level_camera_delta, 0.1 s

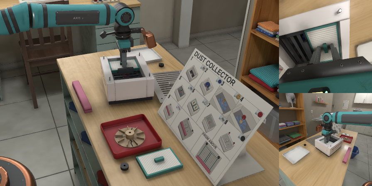R -70 667 1309, 0 100 0, -22 0 98, 32. Camera 775, 0 54 84, 100 -1 0

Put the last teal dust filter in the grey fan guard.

R499487500
